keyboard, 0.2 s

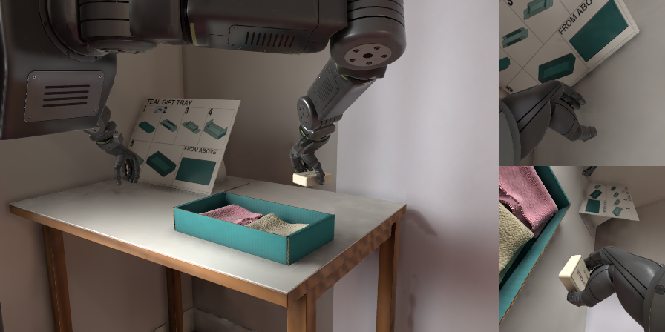R 139 230 980, 38 89 25, -54 0 84, 45, tips 13 13 105, 17 70 105, 4 70 105, -11 71 102, -23 65 92. L -356 294 1248, -4 100 -7, -50 -9 -86, 43, tips 12 -12 105, 18 -67 105, 3 -68 105, -11 -68 102, -24 -69 92. Base. Camera 1082, 0 20 98, 100 1 0

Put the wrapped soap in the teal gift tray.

R> a14 s17 q2 l1 x15
